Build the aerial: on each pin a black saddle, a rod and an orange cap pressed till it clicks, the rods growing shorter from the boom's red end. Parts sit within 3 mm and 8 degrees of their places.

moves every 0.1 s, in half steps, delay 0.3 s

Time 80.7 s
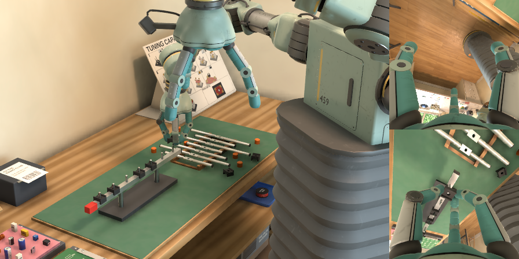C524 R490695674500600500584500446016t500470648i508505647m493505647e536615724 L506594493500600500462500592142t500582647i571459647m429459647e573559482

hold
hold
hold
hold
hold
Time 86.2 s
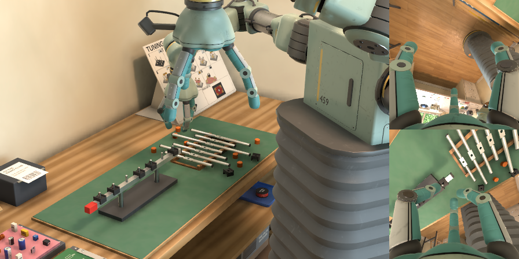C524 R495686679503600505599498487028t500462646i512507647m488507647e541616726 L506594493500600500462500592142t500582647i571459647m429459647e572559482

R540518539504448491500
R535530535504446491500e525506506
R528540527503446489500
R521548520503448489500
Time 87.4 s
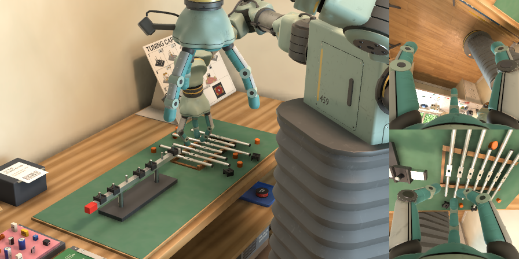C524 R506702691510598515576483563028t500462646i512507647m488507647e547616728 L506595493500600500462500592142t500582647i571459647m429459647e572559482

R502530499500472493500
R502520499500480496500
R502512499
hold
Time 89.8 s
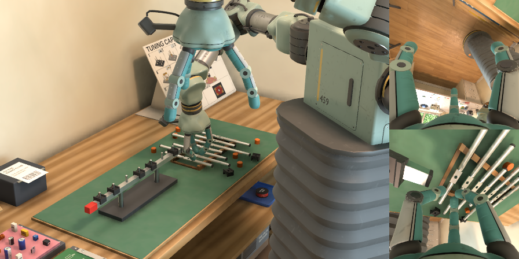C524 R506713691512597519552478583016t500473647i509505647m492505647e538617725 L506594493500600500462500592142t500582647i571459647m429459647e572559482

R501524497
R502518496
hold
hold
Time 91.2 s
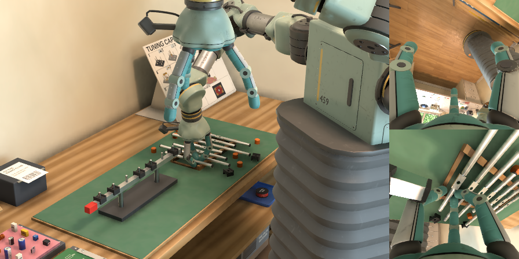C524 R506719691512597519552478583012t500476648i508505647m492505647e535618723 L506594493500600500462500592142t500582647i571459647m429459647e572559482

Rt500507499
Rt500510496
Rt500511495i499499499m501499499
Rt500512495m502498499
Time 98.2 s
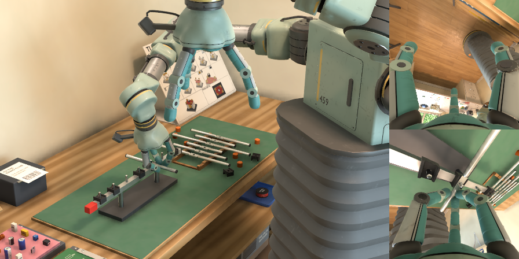C524 R480702649521593532550462578011t500483647i509507647m492508647e498620688 L506594493500600500462500592142t500582647i571459647m429459647e573558482

Rt500494501
Rm499499500
Ri500499500
hold
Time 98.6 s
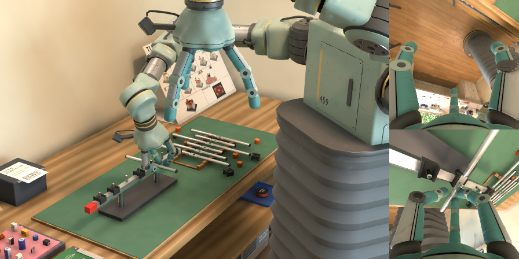C524 R480702649521593532550462578017t500478646i511508647m490508647e498620688 L506594493500600500462500592142t500582647i571459647m429459647e573558482

hold
hold
hold
hold
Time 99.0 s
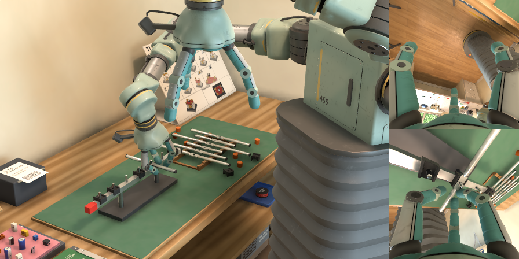C524 R480702649521593532550462578020t500474647i511507647m489507647e498620688 L506594493500600500462500592142t500582647i571459647m429459647e573558482

hold
hold
R503476501
R504454502
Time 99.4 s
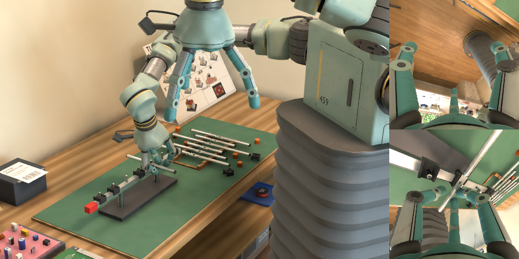C524 R480702649521593532550462578020t500474647i511507647m489507647e498620688 L506594493500600500462500592142t500582647i571459647m429459647e573558482

R512428516
R526420535
R546446568
R564486597498500501500
R577520619i501500500
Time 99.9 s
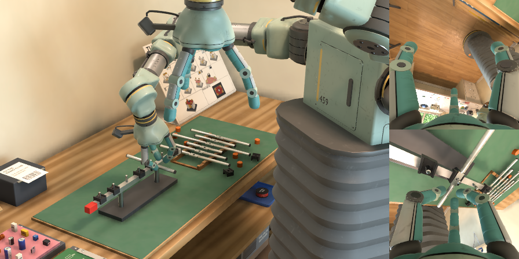C524 R480699649521593532550462578020t500474647i511507647m489507647e498618690 L506594493500600500462500592142t500582647i571459647m429459647e573558482

R584538629497500502500
R585546631497498502500
R586548630497498502500
R585550628497498502500
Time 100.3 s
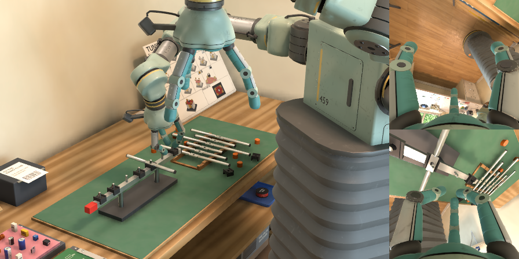C524 R486692659520593531551463578020t500474647i511507647m489507647e507615702 L506594493500600500462500592142t500582647i571459647m429459647e573558482

R583550625
R574552610497500502500
R559552588
R540548558
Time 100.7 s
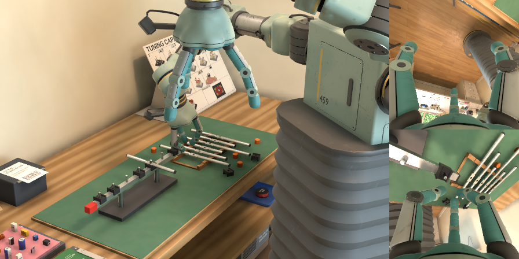C524 R500700681519594529550465579020t500474647i512507647m489507647e525617717 L506594493500600500462500592142t500582647i571459647m429459647e573558482

R520540530499498503500
R511526510
R504516502
hold
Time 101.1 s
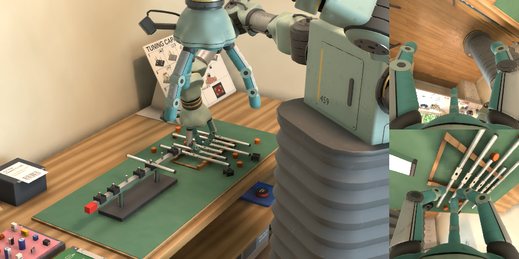C524 R509708696518594528551467579020t500473647i512507647m489507647e538616725 L507594493500600500462500592142t500582647i571459647m429459647e572559482

hold
hold
hold
hold
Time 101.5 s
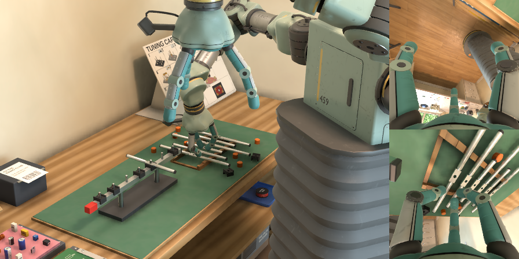C524 R510712698517594528550467580020t500473647i512507647m489507647e538617725 L506595493500600500462500592142t500582647i571459647m429459647e572559482

hold
Ri497498500m503498500
hold
hold
R503496498m501499499
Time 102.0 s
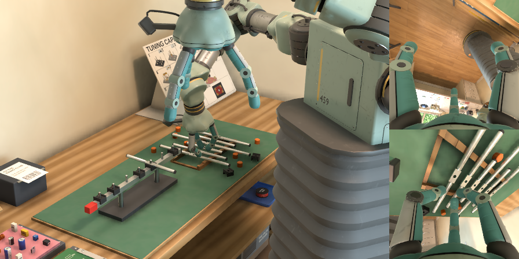C524 R510713698517594528550467580020t500473647i512507647m489507647e538617725 L506594493500600500462500592142t500582647i571459647m429459647e572559482

hold
Ri499500500
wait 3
R503500501
R507504503
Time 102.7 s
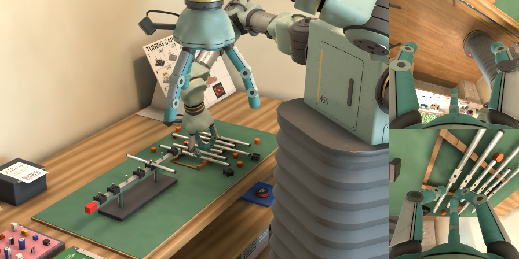C524 R510712697517594528550467580015t500473647i508505647m492505646e538617725 L506594493500600500462500592142t500582647i571459647m429459647e572559482

R507510503
R505514501
R503522501
R502526499
R502524499
R501516497
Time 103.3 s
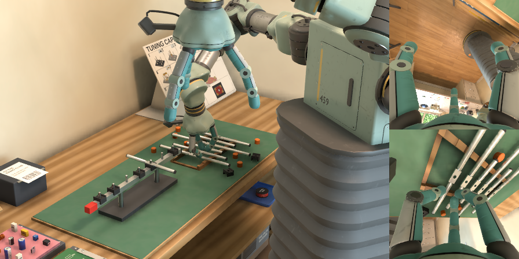C524 R511714698517594528550467580015t500473647i508505647m492505646e538617725 L506594493500600500462500592142t500582647i571459647m429459647e572559482

hold
R502502496
hold
hold
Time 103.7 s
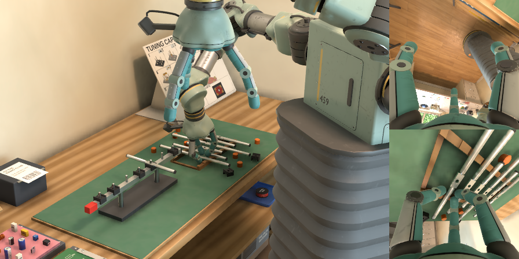C524 R510718698517594528550467580015t500473647i508505647m492505646e536618723 L506594493500600500462500592142t500582647i571459647m429459647e572559482

hold
Rt500503501i499499499m501499500
hold
Rt500503501i499499500
Rt500504501m501499500
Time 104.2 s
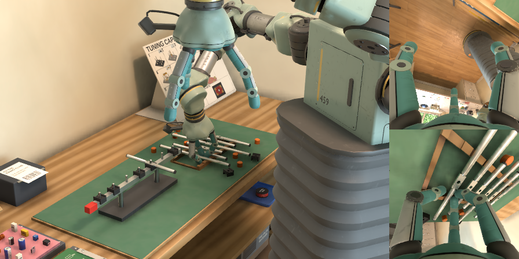C524 R510718698517594528550467580015t500474647i508505647m492505646e535618723 L506594493500600500462500592142t500582647i571459647m429459647e572559482

Rt500505500
Rt500506500
Rt500507499
Rt500507498i499499499
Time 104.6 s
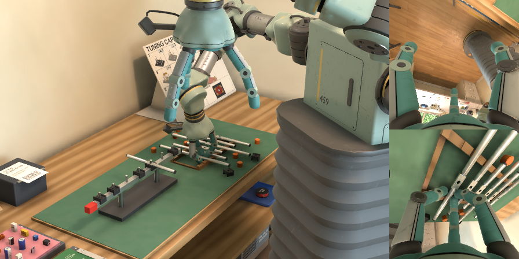C524 R510718698517594528550467580011t500478648i508504647m492504647e535618723 L506594493500600500462500592142t500582647i571459647m429459647e572559482

Rt500509497i498499499m502499500
Rt500510495i497497498m502497499
Rt500511495i497496498m502496499
Rt500511494i496494497m502493497
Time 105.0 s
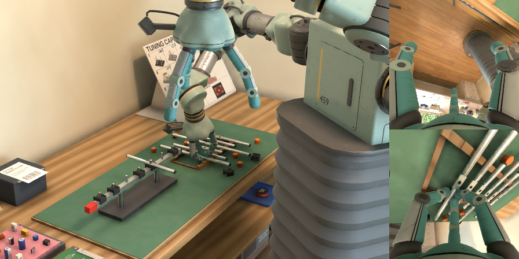C524 R510718698517594528550467580009t500482648i508505647m493505647e535618723 L506594493500600500462500592142t500582647i571459647m429459647e572559482

Ri497492497m503492497
hold
R502494499
R502476499
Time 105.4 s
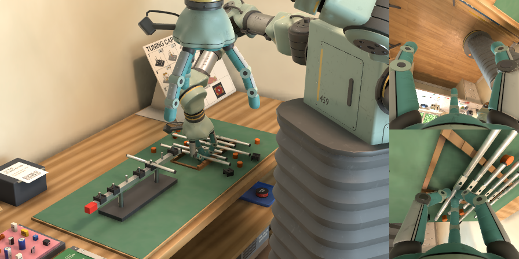C524 R510718698517594528550467580007t500485647i507506647m493506647e535618723 L506594493500600500462500592142t500582647i571459647m429459647e572559482

R499452494
R487426475
R473408451500500500500
R456400424501500497500
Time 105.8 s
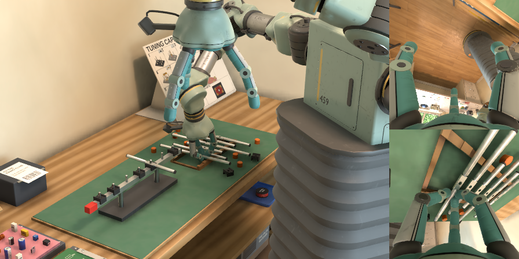C524 R510717698517594528550467580007t500484647i507506647m493506647e535618723 L506594493500600500462500592142t500582647i571459647m429459647e572559482

R443400403502502496500
R433412386e395494440
R427426376503502498500e379488421
R421442370503500498500e371484403
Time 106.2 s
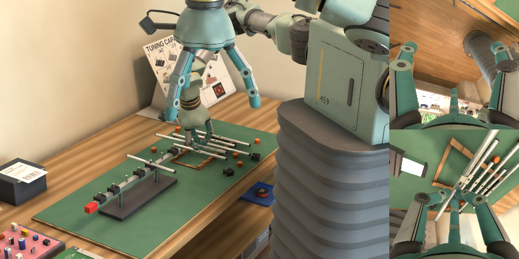C524 R506705691517594528550467580007t500484647i507506647m493506647e536616724 L507594493500600500462500592142t500582647i571459647m429459647e572559482

R420456366505500497500e369486390
R418470362
R418482358503502498500
R415490357503502498500
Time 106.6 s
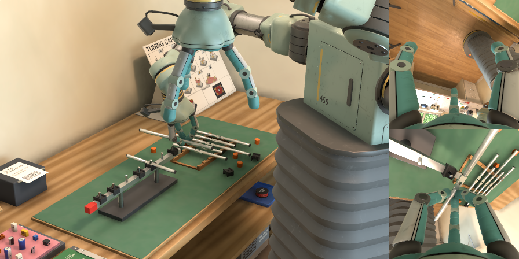C524 R495694673519594529550465579007t500484647i507506647m493506647e521615714 L506595493500600500462500592142t500582647i571459647m429459647e572559483

R415496357
R415496357503500498500
R418498358
R418498358502500499500
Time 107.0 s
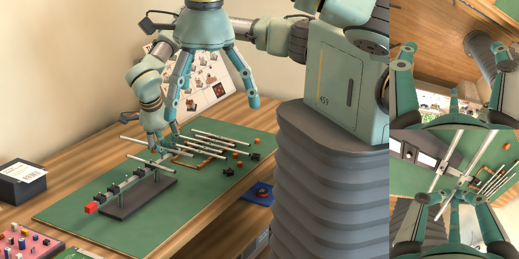C524 R482691652521593531550462578007t500484647i507506647m493506647e502614696 L506594493500600500462500592142t500582647i571459647m429459647e573559482

R420498361502502499500
R427500376502502499500
R439504397
R458510427
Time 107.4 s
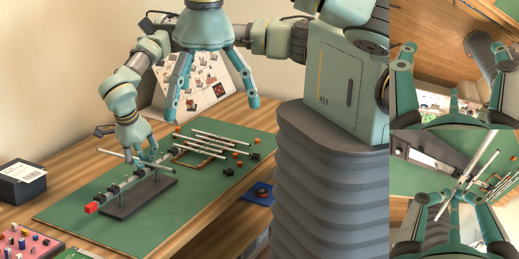C524 R469692631523592533550460577007t500484647i507506647m493506647e490615673 L506594493500600500462500592142t500582647i571459647m429459647e573558482

R476516456501500502500
R490516480
R499512494
hold
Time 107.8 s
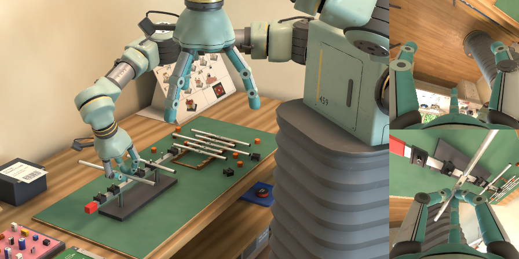C524 R459693615524591533550459576007t500484647i507506647m493506647e485617652 L506595492500600500462500592142t500582647i571459647m429459647e573558482

hold
hold
hold
hold
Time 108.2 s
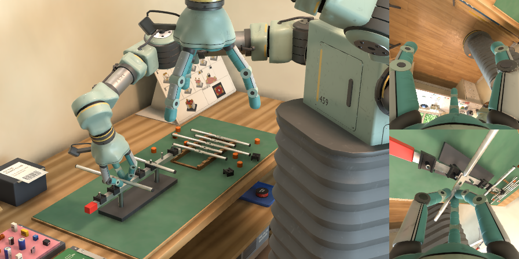C524 R458695614523591534550459576007t500484647i507506647m493506647e485618648 L506594493500600500462500592142t500582647i571459647m429459647e573558482

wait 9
R502498503
hold
hold
R503502501507500496500
R502502499512500493500
R502502499514500492500
hold
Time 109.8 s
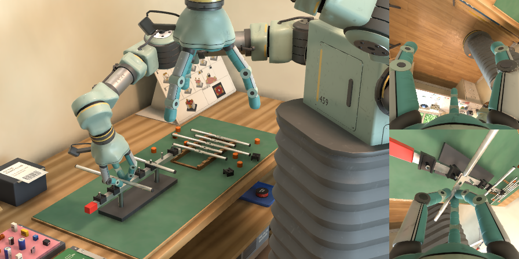C524 R458695614523591534550459576007t500484647i507506647m493506647e485618648 L506594493500600500462500592142t500582647i571459647m429459647e573558482

hold
hold
hold
hold
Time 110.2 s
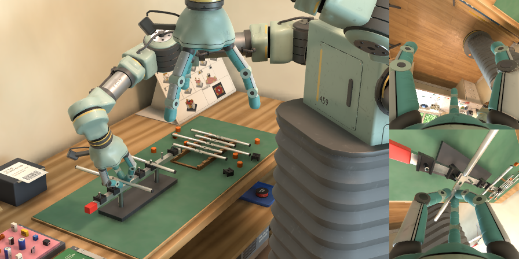C524 R458696614526588539549453574007t500484647i507506647m493506647e485619643 L506594492500600500462500592142t500582647i571459647m429459647e573558482

hold
R503498501 L503498501
hold
hold
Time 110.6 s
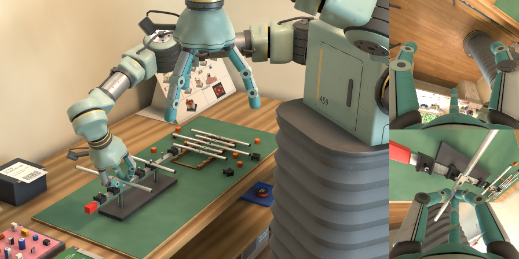C524 R458696614527588539548453573007t500484647i507506647m493506647e485619642 L506594493500600500462500592142t500582647i571459647m429459647e573558482

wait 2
R503502501
R503508501
R503512501
R504514500
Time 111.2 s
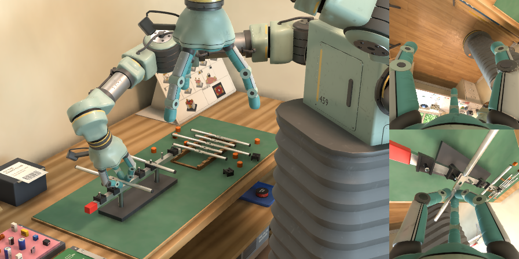C524 R458696614527588539548453573007t500484647i507506647m493506647e485619642 L506594492500600500462500592142t500582647i571459647m429459647e573558482

R504512500
R504510500
R503508501
R504506502
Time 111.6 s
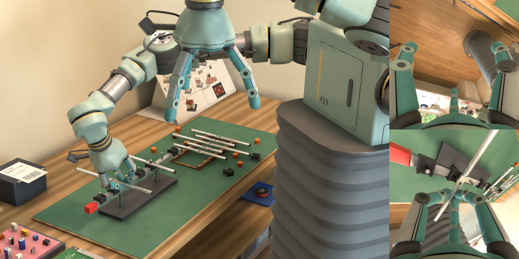C524 R458697614527588539548452573007t500484647i507506647m493506647e485620642 L506594492500600500462500592142t500582647i571459647m429459647e573558482

hold
hold
hold
R503498501
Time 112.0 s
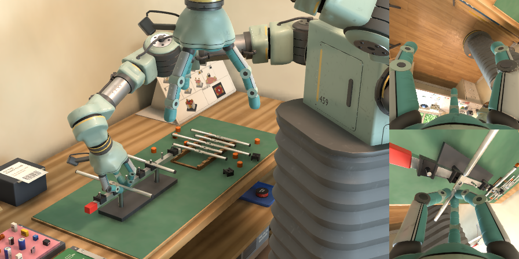C524 R458699614527588539548452573007t500484647i507506647m493506647e485621641 L506594492500600500462500592142t500582647i571459647m429459647e573558482

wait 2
R503502501
R503506501
R503510501
R503510501
R504510502
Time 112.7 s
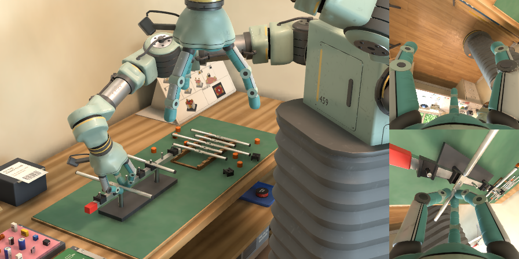C524 R458700614527588539548453573007t500484647i507506647m493506647e485622641 L506594492500600500462500592142t500582647i571459647m429459647e573558482

hold
hold
hold
R503498501
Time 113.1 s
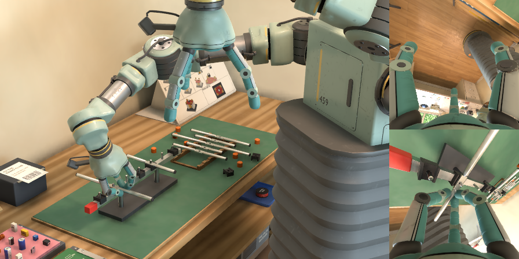C524 R458702614527588539548452573007t500484647i507506647m493506647e485623641 L506594492500600500462500592142t500582647i571459647m429459647e573558482

hold
hold
hold
hold
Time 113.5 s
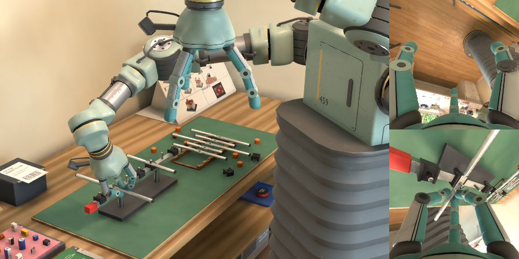C524 R458702614527588539548453573007t500484647i507506647m493506647e485623641 L506594492500600500462500592142t500582647i571459647m429459647e573558482

Rt500496499i503502500m497502500
hold
Rt500496499
Rt500496499i503501500m497502500
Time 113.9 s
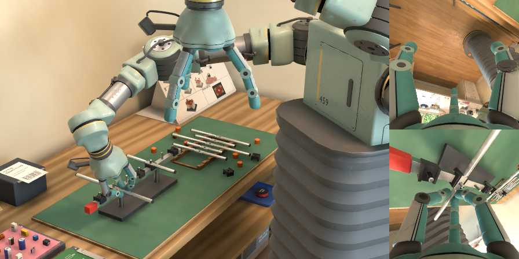C524 R458702614527588539548453573007t500484647i507506647m493506647e485623641 L506594492500600500462500592142t500582647i571459647m429459647e573558482

Rt500495500m498500500
Rt500493501
Rt500495501i501499500
hold
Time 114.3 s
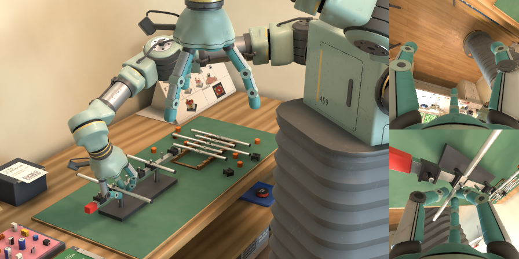C524 R458702614527588539548453573016t500479645i510507647m490508647e485623641 L506594492500600500462500592142t500582647i571459647m429459647e573558482

hold
R504476502
R505452504
R512422516
R523406533498500501500
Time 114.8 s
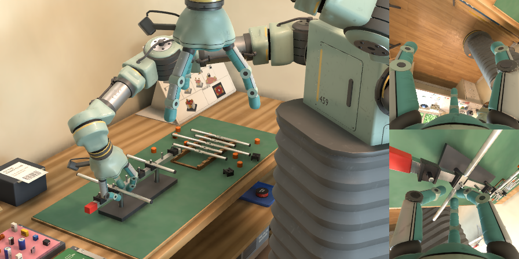C524 R458702614527588539548453573020t500473646i511507647m489507647e485623641 L506594492500600500462500592142t500582647i571459647m429459647e573558482

R545418566
R563444600497500502500
R582474626495500503500e529484658
R588494636495500503500e543500666
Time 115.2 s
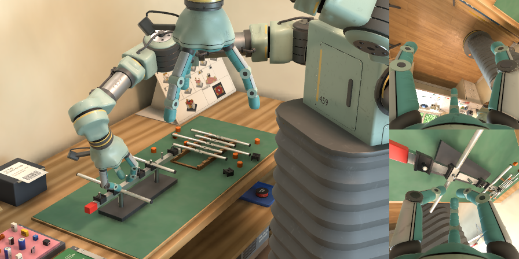C524 R459694615526588539548453574020t500473646i512507647m489507647e485617645 L506594492500600500462500592142t500582647i571459647m429459647e573558482

R590508640495500503500
R590514640495500503500
R589520638495498503500
R591524637495498503500
